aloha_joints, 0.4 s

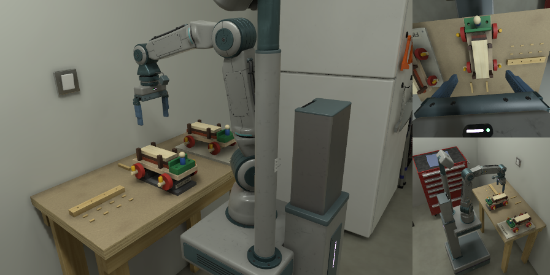R joints -45 2 -42 103 1 76 4, 455 32 252, 0 0 -100, 0 100 0, 110. Torso joints 456. Base. Camera -415 743 575, 62 -71 -35, -76 -64 -5
[-0.789, 0.034, -0.727, 1.797, 0.023, 1.320, 0.062, 1.00, 0.456, 0.000, 0.000, 0.000]

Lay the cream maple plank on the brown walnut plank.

done
